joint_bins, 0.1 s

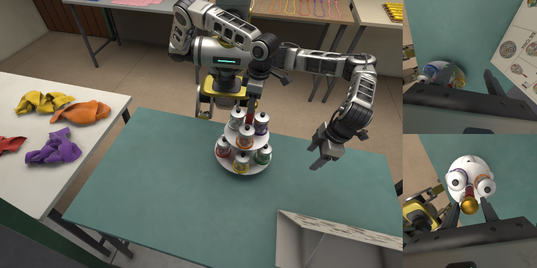R joints 147 -16 -124 68 -20 82 158, 369 115 311, 0 0 -100, 99 -16 0, 47. L joints 117 58 -111 82 -67 91 -69, 480 337 202, -1 -17 -99, 100 -3 -1, 68. Torso joints 339. Base. Camera 967 53 832, -64 -13 -76, -18 98 -2

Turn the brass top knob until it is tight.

122 131 137 128 117 131 93 110 128 128 128 128 128 128 128 158 128 128 128 128
